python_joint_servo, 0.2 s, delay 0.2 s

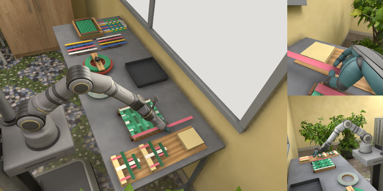R joints 13 45 6 93 83 -34 -3, 626 -170 56, 64 0 -77, 1 -100 0, 5, tips 14 25 91, 15 50 92, 6 37 57. Torso joints 523. Base. Camera 192 -639 945, 34 59 -73, 90 -44 7
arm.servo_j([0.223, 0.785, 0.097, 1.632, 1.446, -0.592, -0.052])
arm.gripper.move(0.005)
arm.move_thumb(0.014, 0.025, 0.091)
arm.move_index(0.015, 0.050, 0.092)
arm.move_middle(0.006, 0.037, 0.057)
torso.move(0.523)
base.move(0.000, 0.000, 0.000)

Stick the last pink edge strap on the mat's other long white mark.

arm.servo_j([0.080, 0.618, 0.161, 1.926, 1.448, -0.755, 0.135])
arm.gripper.move(0.000)
arm.move_thumb(0.015, 0.030, 0.089)
arm.move_index(0.016, 0.045, 0.090)
arm.move_middle(0.006, 0.037, 0.056)
